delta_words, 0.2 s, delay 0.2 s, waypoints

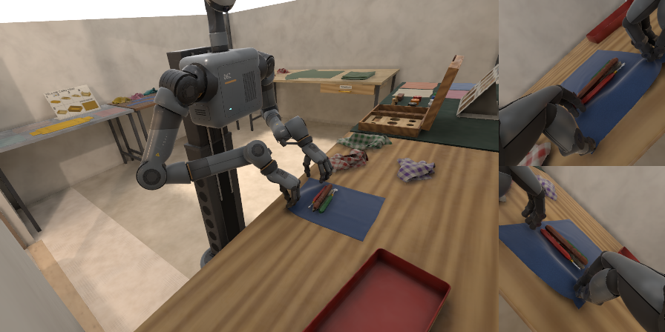R 89 545 728, 4 100 -2, 89 -4 -46, 0, tips 15 44 123, 24 50 125, 6 51 126, -13 47 121. L 214 550 882, 1 100 -4, -67 4 74, 52, tips 16 -13 124, 27 -81 125, 6 -81 125, -16 -81 121. Base. Camera 1379, -5 47 88, 99 11 0

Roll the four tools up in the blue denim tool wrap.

R right 0 tipleft 1t505525489i499485493m500490494r500500500 L right 1 down 2 away 1 tipaway 0 close 1t500500500i500500500m500500500r500500500
